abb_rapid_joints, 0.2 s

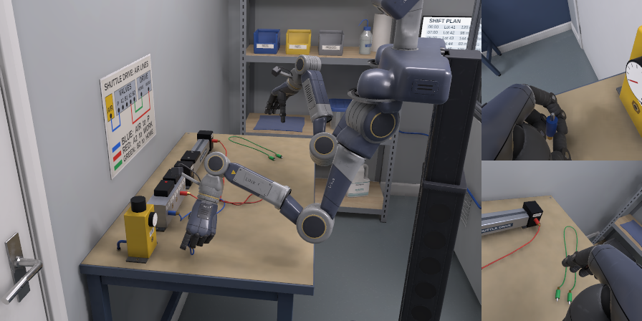R joints -44 53 50 121 -53 -102 4, 461 -240 227, 15 14 -98, 71 -71 0, 96, tips 15 -12 123, 21 106 124, 4 106 125, -13 107 122, -28 104 102. L joints 34 30 -33 84 -16 -101 109, 517 389 29, 36 -4 -93, 32 -93 16, 0, tips 16 -42 105, 22 -52 107, 7 -46 59, -10 -44 53, -23 -44 48. Torso joints 627. Base. Camera 0 1348 725, 33 -87 -38, -94 -35 0
T_ROB_R: MoveAbsJ [-44.4,53.0,49.8,121.3,-53.3,-102.0,4.2], vmax, fine, tool0;
T_ROB_R: g_MoveTo 96.0;
T_ROB_R: Set_thumb [15.0,-12.0,123.1];
T_ROB_R: Set_index [21.1,105.6,124.2];
T_ROB_R: Set_middle [4.0,106.3,125.3];
T_ROB_R: Set_ring [-12.5,106.7,121.6];
T_ROB_R: Set_little [-28.1,104.4,102.2];
T_ROB_L: MoveAbsJ [34.3,29.9,-33.2,84.4,-16.1,-101.1,108.6], vmax, fine, tool0;
T_ROB_L: g_MoveTo 0.0;
T_ROB_L: Set_thumb [16.2,-41.8,104.6];
T_ROB_L: Set_index [22.1,-52.2,107.1];
T_ROB_L: Set_middle [6.7,-46.2,58.8];
T_ROB_L: Set_ring [-10.4,-43.5,52.9];
T_ROB_L: Set_little [-23.2,-43.6,48.2];
Set_torso [627.4];
Set_base [0.0,0.0,0.0];

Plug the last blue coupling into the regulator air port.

T_ROB_L: MoveAbsJ [34.8,28.1,-34.6,85.6,-18.4,-99.9,108.0], vmax, fine, tool0;
T_ROB_L: g_MoveTo 0.1;
T_ROB_L: Set_thumb [19.2,-54.8,95.6];
T_ROB_L: Set_index [23.1,-40.2,98.1];
T_ROB_L: Set_middle [6.7,-44.2,65.8];
T_ROB_L: Set_ring [-10.4,-42.5,57.9];
T_ROB_L: Set_little [-21.2,-40.6,53.2];
Set_base [0.2,0.1,0.0];
